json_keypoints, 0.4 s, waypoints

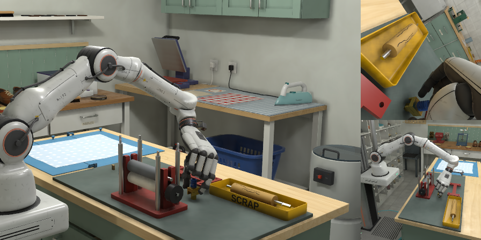R 677 -82 58, -35 0 -94, -1 -100 0, 29, tips 21 31 177, 22 102 178, 8 61 105, -14 57 94, -30 56 84. Base. Camera -561 -1324 660, 67 71 -21, 73 -68 1
{"arm": {"points": [719.4, -82.5, 170.9, 677.8, -57.8, 58.3, 677.1, -107.0, 58.5], "thumb": [21.4, 30.9, 176.6], "index": [21.8, 101.6, 177.9], "middle": [8.5, 61.4, 104.8], "ring": [-14.2, 57.4, 93.8], "little": [-30.4, 55.9, 84.3]}, "base": [0.0, 0.0, 0.000]}

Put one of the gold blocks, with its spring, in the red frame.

{"arm": {"points": [718.7, -84.7, 168.4, 678.1, -60.0, 55.9, 677.0, -105.6, 55.5], "thumb": [21.5, 33.0, 176.5], "index": [20.9, 98.4, 178.1], "middle": [8.6, 62.3, 105.9], "ring": [-14.1, 57.1, 93.2], "little": [-30.0, 56.2, 84.5]}, "base": [-0.2, 0.4, 0.000]}
